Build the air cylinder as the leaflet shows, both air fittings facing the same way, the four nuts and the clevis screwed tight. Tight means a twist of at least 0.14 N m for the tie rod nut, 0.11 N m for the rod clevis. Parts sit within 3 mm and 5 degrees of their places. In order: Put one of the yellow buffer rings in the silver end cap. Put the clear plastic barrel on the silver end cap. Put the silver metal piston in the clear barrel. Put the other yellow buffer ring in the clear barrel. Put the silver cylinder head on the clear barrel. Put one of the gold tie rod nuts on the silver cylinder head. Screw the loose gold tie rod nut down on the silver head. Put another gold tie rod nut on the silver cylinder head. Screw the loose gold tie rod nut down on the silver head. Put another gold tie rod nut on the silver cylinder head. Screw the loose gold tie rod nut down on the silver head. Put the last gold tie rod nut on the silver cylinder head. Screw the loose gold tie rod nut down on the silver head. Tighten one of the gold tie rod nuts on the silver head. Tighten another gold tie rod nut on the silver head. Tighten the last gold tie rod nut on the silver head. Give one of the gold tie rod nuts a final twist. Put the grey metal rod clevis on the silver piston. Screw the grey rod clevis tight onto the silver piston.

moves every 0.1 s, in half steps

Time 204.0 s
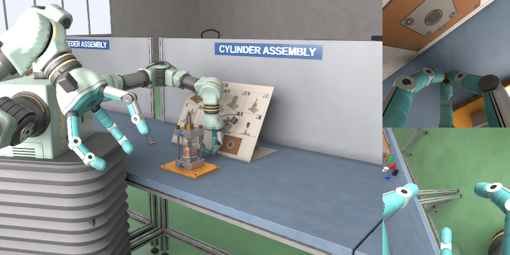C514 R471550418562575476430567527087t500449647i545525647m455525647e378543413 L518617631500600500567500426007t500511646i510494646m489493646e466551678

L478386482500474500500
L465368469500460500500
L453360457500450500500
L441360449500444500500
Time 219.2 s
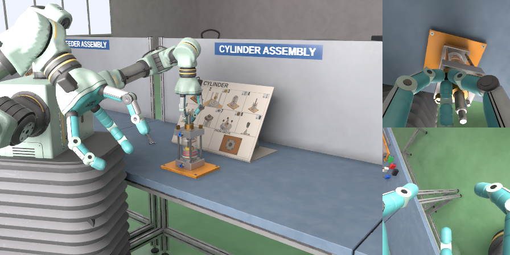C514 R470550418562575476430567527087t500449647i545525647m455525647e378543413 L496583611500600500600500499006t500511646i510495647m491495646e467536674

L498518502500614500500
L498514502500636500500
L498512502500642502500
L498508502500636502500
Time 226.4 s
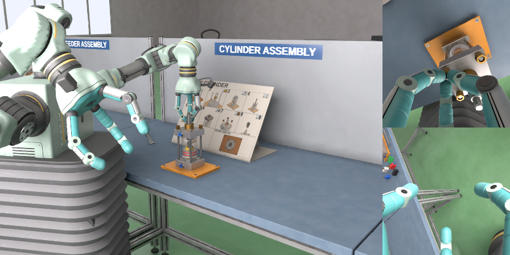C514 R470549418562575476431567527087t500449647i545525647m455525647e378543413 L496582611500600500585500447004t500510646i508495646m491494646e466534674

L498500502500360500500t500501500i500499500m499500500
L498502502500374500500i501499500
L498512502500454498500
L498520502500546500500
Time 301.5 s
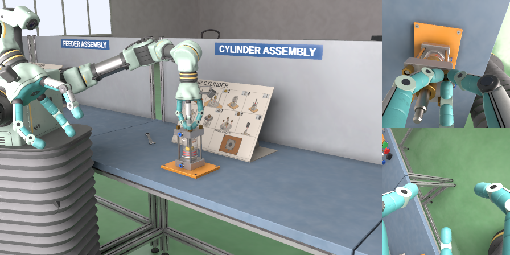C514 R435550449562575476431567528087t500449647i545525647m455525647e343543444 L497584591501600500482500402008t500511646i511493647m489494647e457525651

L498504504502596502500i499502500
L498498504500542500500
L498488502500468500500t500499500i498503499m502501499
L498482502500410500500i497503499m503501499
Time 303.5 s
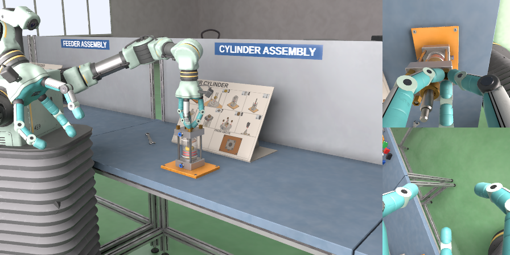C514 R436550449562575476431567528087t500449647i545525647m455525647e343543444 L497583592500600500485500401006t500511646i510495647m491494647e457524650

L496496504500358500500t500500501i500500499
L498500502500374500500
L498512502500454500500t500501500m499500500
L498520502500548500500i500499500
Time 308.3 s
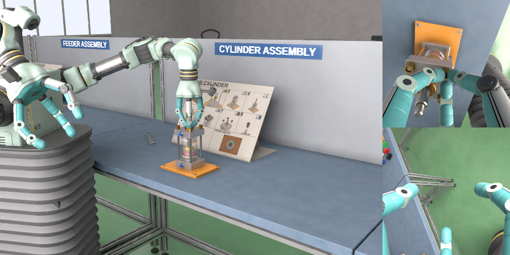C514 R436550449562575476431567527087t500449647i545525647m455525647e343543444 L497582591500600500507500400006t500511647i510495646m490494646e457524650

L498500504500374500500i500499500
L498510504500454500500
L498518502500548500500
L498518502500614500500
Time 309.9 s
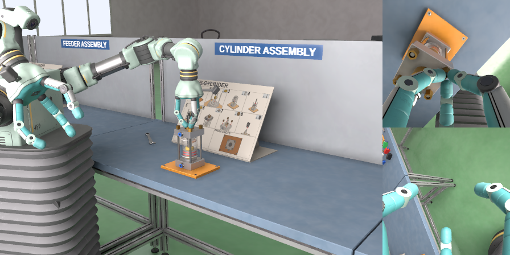C514 R436550449562575476431567527087t500449647i545525647m455525647e343543444 L497583592500600500546500411005t500511647i509495647m490495646e457524650

L498520504500546500500
L498518504500614500500
L498512502500638500500i501500501
L498510502500644500500
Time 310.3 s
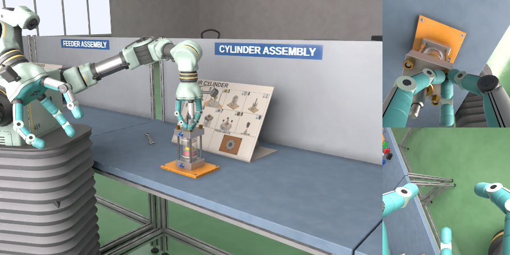C514 R435549449562575476431567527087t500449647i545525647m455525647e343543444 L497584592501600500504500400006t500511647i508494645m490495646e457524650

L498510502500636502500i502501502m501499501
L498506502500596502500i503501502
L496500502500542502500
L496494502500468500500i504502502m502499500
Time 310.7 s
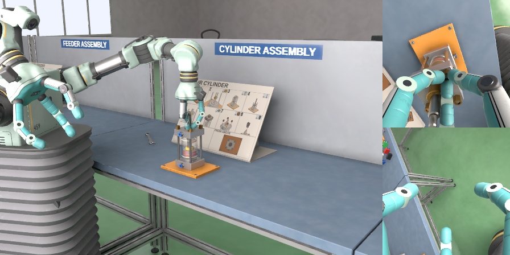C514 R436550449562575476431567528087t500449647i545525647m455525647e343543444 L497584592500600500445500416006t500511647i508493646m489495647e457523650

L496488502500410500500e502504496
L498488502500374500500i503502501e504510496
L498492502500370500500i501500500
L498496504500406500500i499499499m500500499
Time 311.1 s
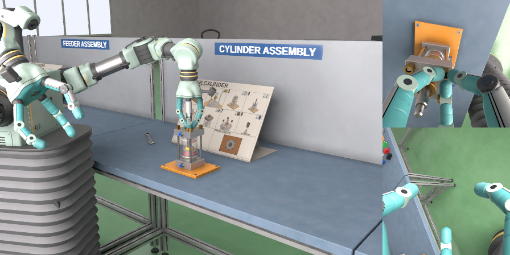C514 R436550449562575476431567528087t500449647i545525647m455525647e343543444 L497583592500600500505500400007t500511647i511495648m491494647e457524650

L498498504500452500500
Lm499500500
Li499500500
hold
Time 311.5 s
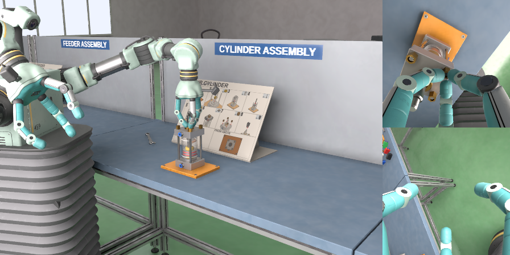C514 R436550449562575476431567527087t500449647i545525647m455525647e343543444 L497583592500600500526500404006t500511647i510494647m490494647e457525650

L498498502500492500500
L498498502500452500500
L498500502498422500500
L498510502498470500500
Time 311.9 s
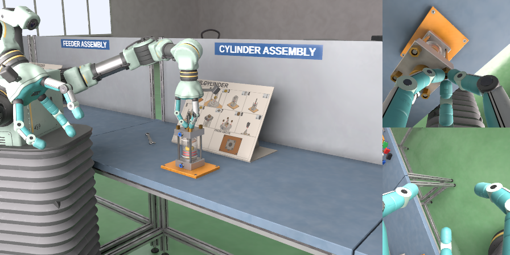C514 R436550449562575476431567528087t500449647i545525647m455525647e343543444 L497583592500600500548500412006t500511647i510495647m490494647e457525650

L498518502500550500500
L498516502500614500500
L496510502500636500500
L498510502500644500500
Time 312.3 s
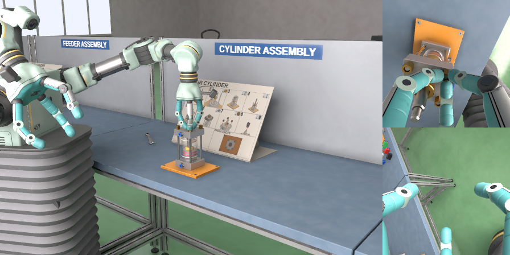C514 R435550449562575476431567527087t500449647i545525647m455525647e343543444 L497584592500600500504500400008t500512647i510493647m489494647e457525650

L498506502500636500500
L498500504500596500500m502501499
L498492504500542500500i498503499
L498484504500468500500i498504498m504501498
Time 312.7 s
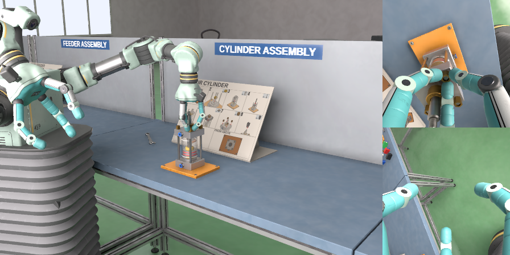C514 R436550449562575476431567528087t500449647i545525647m455525647e343543444 L497585592500600500445500416011t500513647i511492648m487495647e457524650

L498480502500410500500t500497499i498505498m505500498
L498482502500374500500t500496498
L498492502500370500500t500498499i499501499m501500500
L498498502500406500500t500501500i500499500m499500501
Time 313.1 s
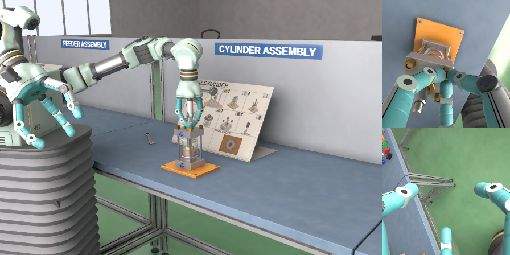C514 R436550449562575476431567527087t500449647i545525647m455525647e343543444 L497583592500600500514500401004t500510646i509496646m492495646e457524650

Lt500501501
hold
hold
hold
Lt500504500i504497501m497498500
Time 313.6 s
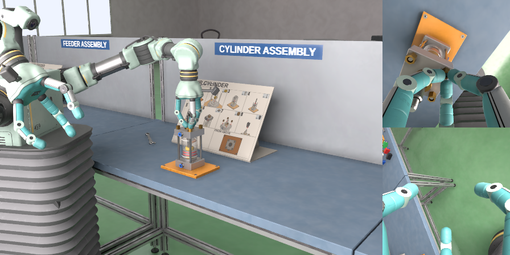C514 R436550449562575476431567527087t500449647i545525647m455525647e343543444 L497583592500600500526500403006t500511647i510495646m490495647e457524650

Lt500507500i506496501m494496500
hold
Li503498500m496498500
hold
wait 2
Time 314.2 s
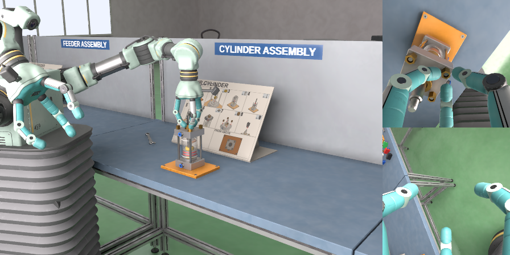C514 R436550449562575476431567528087t500449647i545525647m455525647e343543444 L497583592500600500526500403019t500518647i515491647m485491647e457524650

hold
L498500504
hold
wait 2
L498502502500476500500
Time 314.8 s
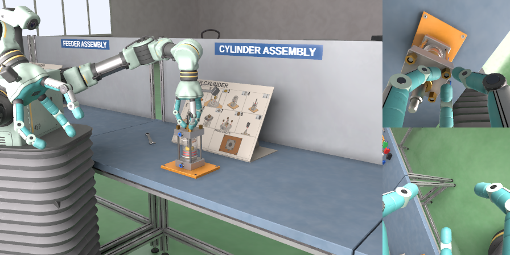C514 R436550449562575476431567528087t500449647i545525647m455525647e343543444 L497583592500600500526500403019t500518647i515491647m485491647e457524650

L498506502500456500500
L498512502500450500500
L498514502500460500500
L498510502500476500500
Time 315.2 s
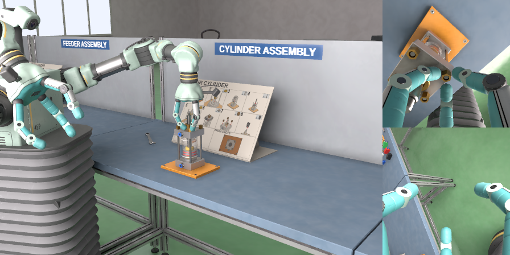C514 R436550449562575476431567528087t500449647i545525647m455525647e343543444 L497585592500600500549500413019t500518647i515491647m485491647e458526650

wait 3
Li500498500
hold
Lt500494500i495501500m505502500
Li496501500
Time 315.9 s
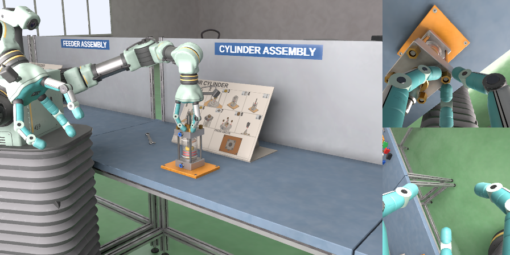C514 R436550449562575476431567528087t500449647i545525647m455525647e343543444 L497586591500600500553500415018t500517647i515493646m485492647e458526650

Lt500494500i495501500m505503500
Lt500498499i499500499m501501499
Lt500490494i488506493m511507493
Lt500482490i479512486m520512486
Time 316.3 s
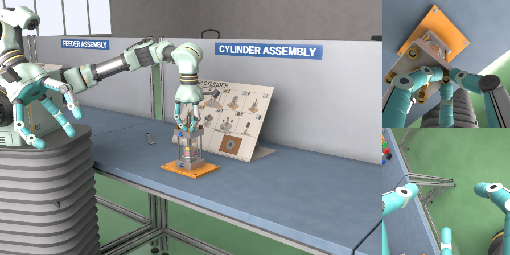C514 R436550449562575476431567527087t500449647i545525647m455525647e343543444 L497586592500600500553500415011t500513647i513494646m489494646e458526650

Lt500482490i478512486m521511486
Lt500484491i481511487m519510487
Lt500482490i480513486m522511485
Lt500483491i481512487m521510487
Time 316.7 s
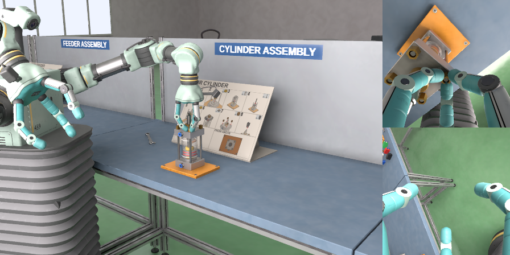C514 R436550449562575476431567528087t500449647i545525647m455525647e343543444 L497586592500600500553500415008t500512646i511494645m489495646e458527650

Lt500481489i479514484m523511484
Lt500479487i476515482m525513482
Lt500478486i475516480m526514480
hold
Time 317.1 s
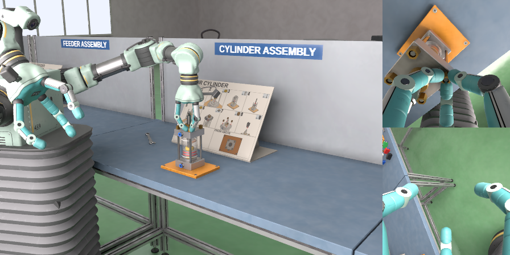C514 R436550449562575476431567527087t500449647i545525647m455525647e343543444 L497586592500600500553500415007t500511646i511494645m490495645e458527650

L498496502500510498500t500470478i466521467m535519467
L498498504500530498500t500467474i463523461m538520461
L498498504500536500500t500467474i462523460m539521460
L498498504498526500500t500469476i464522463m537520463
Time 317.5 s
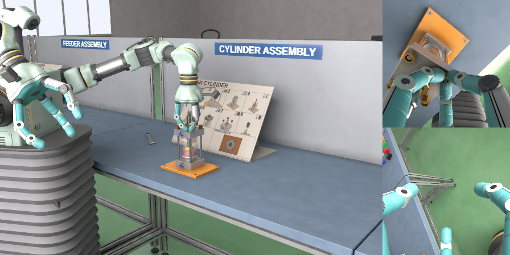C514 R436550449562575476431567528087t500449647i545525647m455525647e343543444 L497586591500600500540500408006t500510645i511495645m491494645e458526650

Lt500467474i462522460m538522460
Lt500466472i460523456m539522457
hold
hold
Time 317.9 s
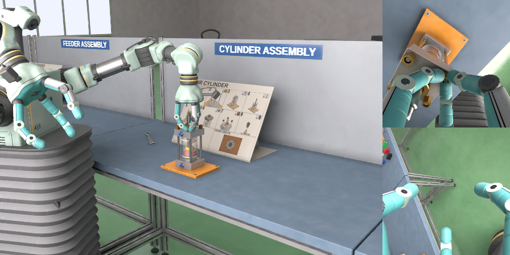C514 R436550449562575476431567528087t500449647i545525647m455525647e343543444 L497586591500600500538499407006t500510645i510495645m491494645e458527651

L498498504500528500500
L498498504500550500500
L498496504500546500500
L498496504500526500500
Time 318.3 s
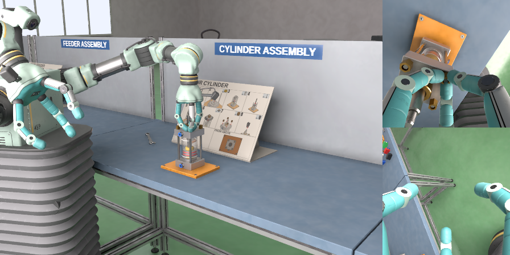C514 R436550449562575476431567528087t500449647i545525647m455525647e343543444 L497586591500600500517500401006t500510645i510494645m490495645e458526651

hold
hold
Li462525457
L498498504500504500500
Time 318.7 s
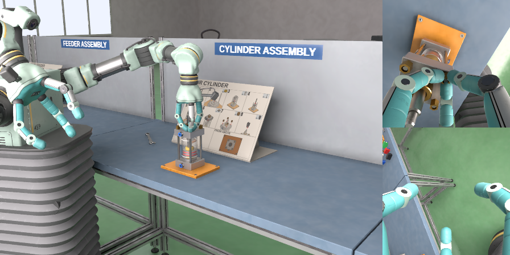C514 R436550449562575476431567528087t500449647i545525647m455525647e343543444 L497586591500600500515500401006t500510645i510494645m490495645e458526651

L498498504500518500500
L498498504500532500500
L498496504500530500500
hold
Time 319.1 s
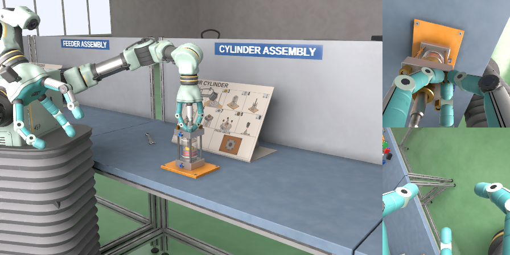C514 R436550449562575476431567528087t500449647i545525647m455525647e343543444 L497586591500600500501500400006t500510645i510494645m490495645e458526650

hold
hold
L498498504500514498500
L498498504500524498500m541520457
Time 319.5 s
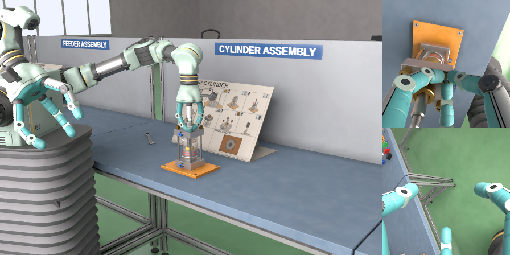C514 R436550449562575476431567528087t500449647i545525647m455525647e343543444 L497586591500600500495500400006t500510645i510494645m490495645e458526650

L498496504500522500500
L498496504500512500500
hold
hold
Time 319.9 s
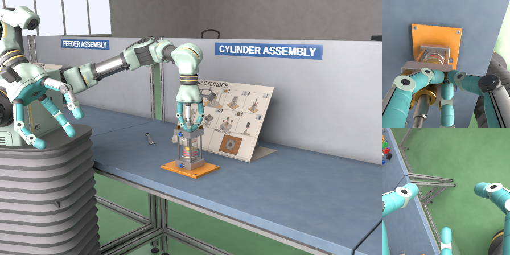C514 R436550449562575476431567528087t500449647i545525647m455525647e343543444 L497586591500600500488500401006t500510645i509493645m490495645e457526650

L498498504500514500500i463527457
L498498504500522500500
L498496504500522500500
Lm542518456
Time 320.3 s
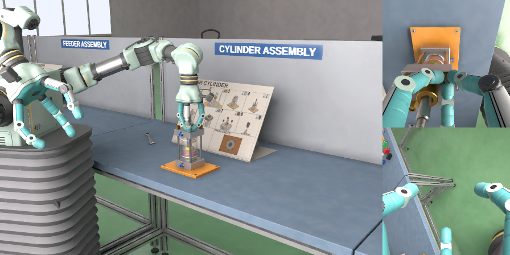C514 R436550449562575476431567528087t500449647i545525647m455525647e343543444 L497586591500600500480500402006t500510645i509493645m489496645e457525650

hold
hold
L498498504500512500500t499466472i464528456m543518456
L498498504500522500500
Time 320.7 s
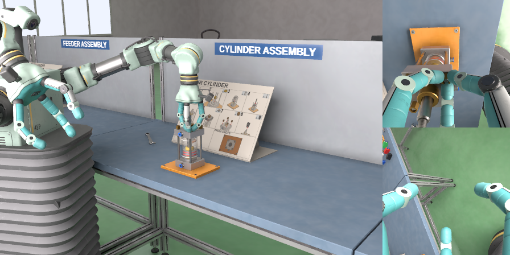C514 R436550449562575476431567528087t500449647i545525647m455525647e343543444 L497586591500600500475500403006t500510645i509493645m489496645e457525650

L498496504500522500500
hold
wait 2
Lt499473481i468522469m536517469
L498494504t500490494i488510492m515505492
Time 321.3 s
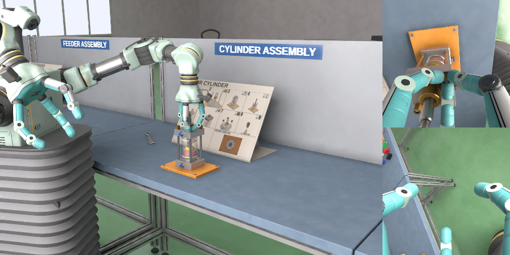C514 R436550449562575476431567528087t500449647i545525647m455525647e343543444 L497586591500600500468500405006t500511645i509493645m489496645e457525650

Lt500501500i501500500m500499500
Lt500502500i502499500m499499500
Lt500502500i502498500m498499500
L496496502m499499499
Lt500500499
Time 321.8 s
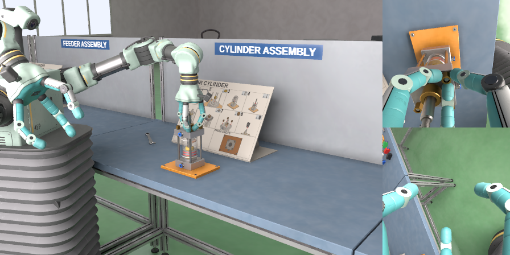C514 R436550449562575476431567527087t500449647i545525647m455525647e343543444 L497586592500600500467500405013t500515646i512491645m486495646e457525650

L498492502t500499499
L498468502
L498438502
L498418502t500501500
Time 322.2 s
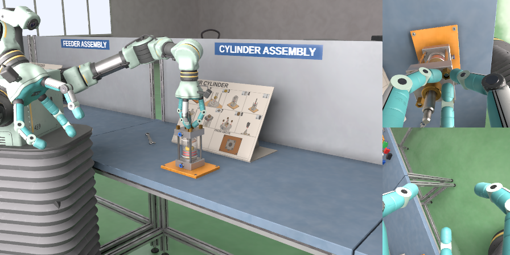C514 R436550449562575476431567527087t500449647i545525647m455525647e343543444 L498581592500600500467500405013t500514645i512491645m486494645e456522650

L496416506500492500500t500502501i502500501m499498501
L496434518500462500500t500503501i503500501
L495456532500428500500m499498501
L497478544500404500500m499498501
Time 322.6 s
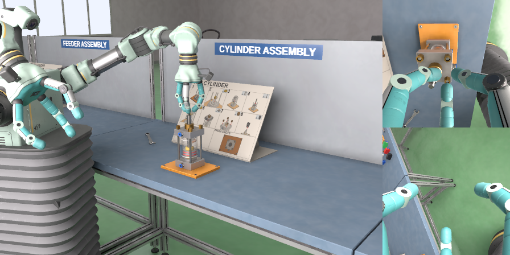C514 R436550449562575476431567528087t500449647i545525647m455525647e343543444 L497569594500600500486500401017t500517646i514491646m486493646e453516649

L497490550500396500500
L497496550500394500500
L495498548500394500500i501500500
L493498546500392500500
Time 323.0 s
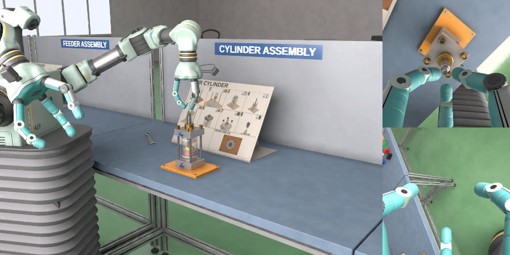C514 R436550449562575476431567527087t500449647i545525647m455525647e343543444 L497568602500600500549500413018t500517646i515491646m485491646e452516657

L495500546500392500500e499516538
L495506546500394500500
L495518544500402500500
L495536532500432500500
